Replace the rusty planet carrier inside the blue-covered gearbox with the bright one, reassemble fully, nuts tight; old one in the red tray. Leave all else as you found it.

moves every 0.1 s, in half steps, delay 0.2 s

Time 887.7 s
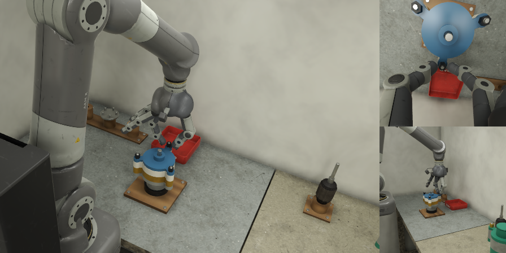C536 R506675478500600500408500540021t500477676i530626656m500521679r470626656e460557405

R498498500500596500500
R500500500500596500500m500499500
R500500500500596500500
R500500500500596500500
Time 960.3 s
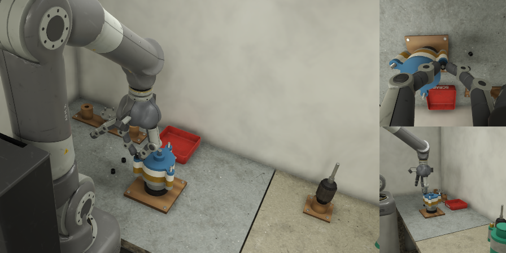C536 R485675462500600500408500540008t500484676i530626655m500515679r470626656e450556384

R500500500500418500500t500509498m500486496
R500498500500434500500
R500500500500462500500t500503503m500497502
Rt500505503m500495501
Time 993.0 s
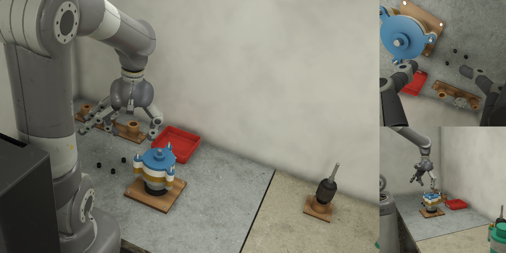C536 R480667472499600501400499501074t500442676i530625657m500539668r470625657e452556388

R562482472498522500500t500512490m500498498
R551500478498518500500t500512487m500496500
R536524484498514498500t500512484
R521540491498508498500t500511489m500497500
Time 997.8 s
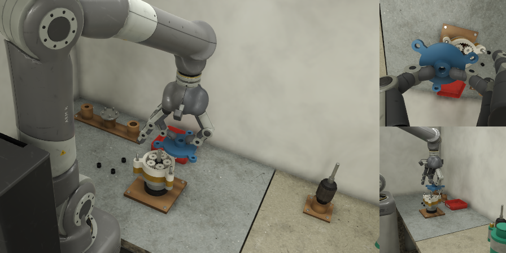C536 R515660457500600500403499525023t500475658i530598676m500521660r470598676e453556387

R601540454
R592546457
R579556464
R555568477
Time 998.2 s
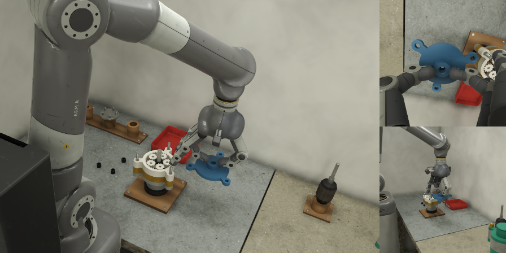C536 R538669447499600500403499525023t500475658i530598676m500521660r470598676e461556400

R534576486
R515576494
R502572498
R496570501
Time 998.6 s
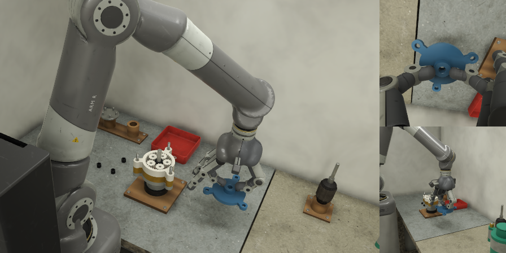C536 R549684442499600500403499525023t500475658i530598676m500521660r470598676e472560412

R498570502
R498562502
R498552502
R498534500
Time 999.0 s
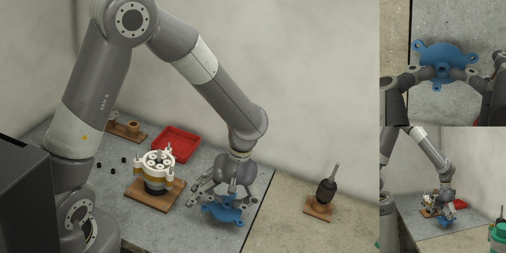C536 R549700442499600500403500525023t500475658i530598676m500521660r470598676e479564420

R498520500
hold
hold
R500500500
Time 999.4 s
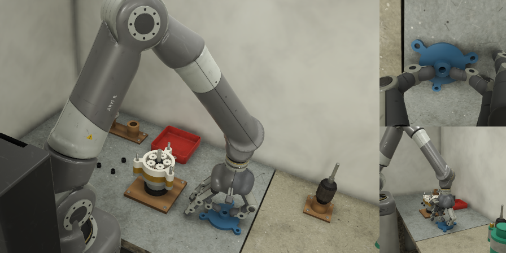C536 R549707442500600500403500525023t500475658i530598676m500522660r470598676e483566423

hold
R500502500t500511494i500500499m500483491
Rt500504498i500500499m500494497
Rt500499500i500501500m500501500
Rt500498500i500501500m500502500
Rt500496500m500504500
Rt500495500i500502499m500505500r500503498
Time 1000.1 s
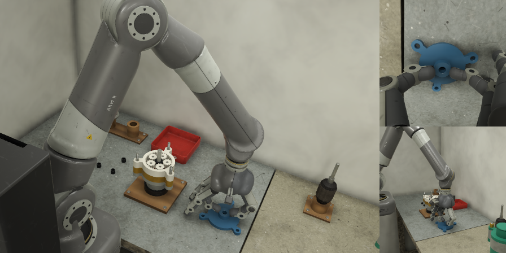C536 R549707442500600500403500525023t500475658i530598675m500522660r470598676e483566423

Rt500497500i500514491r500514491
Ri500516490r500516490
Ri500516490r500516490
Ri500515489r500514489
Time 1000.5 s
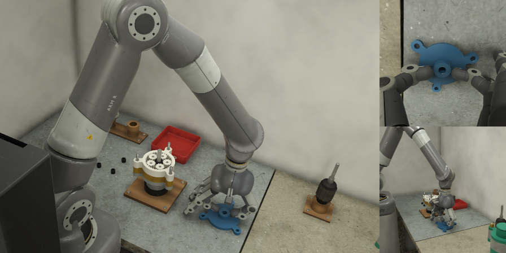C536 R549707442500600500403500525031t500471658i530601674m500526660r470601674e483566423

Ri500511491r500511491
hold
Rr500505496
R500496500t500504500i500502498m500495500
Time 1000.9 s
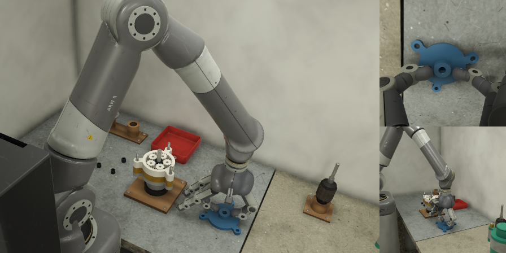C536 R549707442500600500403500525033t500471658i530622660m500527660r470621660e483566423

R500484500t500505500
R500466500m500495500
R500440500t500504500m500495500
R500416500m500495500
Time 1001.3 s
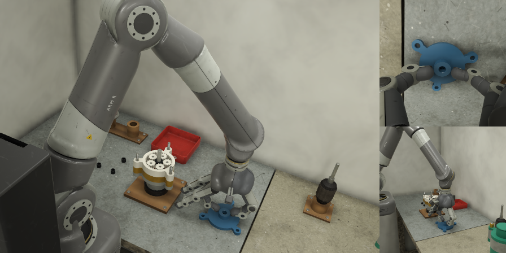C536 R549706442500600500403500525027t500473658i530624657m500524660r470625657e483566423

R496402501t500503500
R489400505t500503500m500497500
R468406516t500504500
R442414527t500501499i500500501m500496498r500499501
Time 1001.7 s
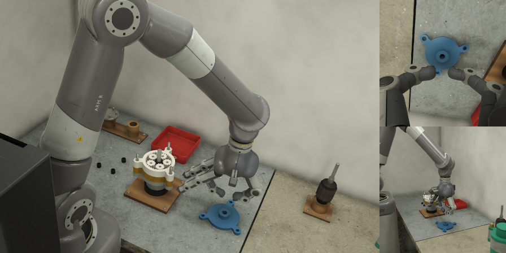C536 R548689442500600500403500525018t500477658i530624657m500519660r470625657e474561414

R417434538498500500500t500505497i500495505m500490495r500495504
R398452546t500501499i500499500m500498499r500499500
R389462549t500501500m500503501r500501499
R389464549498500500500t500500501i500503497m500506503
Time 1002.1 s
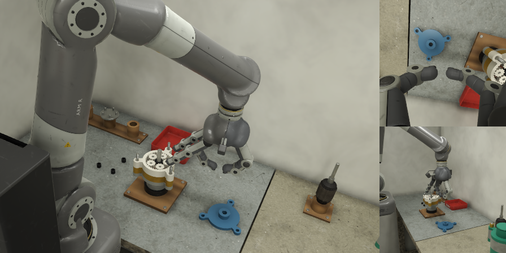C536 R537670448501600500403501525011t500479657i530624657m500514659r470624658e462556400

R391470549t500500501
R397480548
R419510536
R444540525i500505496
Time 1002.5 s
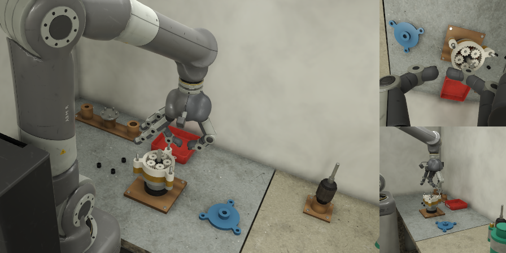C536 R513662458502600499403503525012t500481658i530620661m500516660r470625657e453556388

R470546514
R487538504
R498520500i500501499
hold
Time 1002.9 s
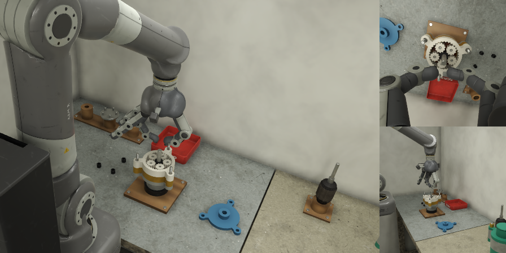C536 R500668464502600499403502525013t500481658i530624658m500517660r470625657e452556389

R500500500
hold
R500502500
R500506500
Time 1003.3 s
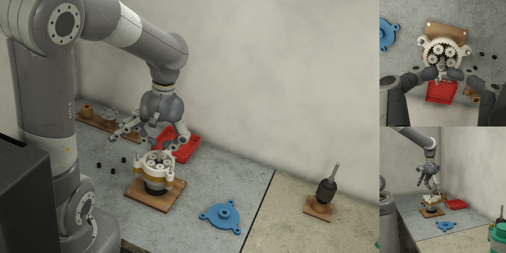C536 R499671464501600499403502525013t500481658i530625657m500517660r470625657e453556390

R500512500
R500516500
R502514500
R500508500
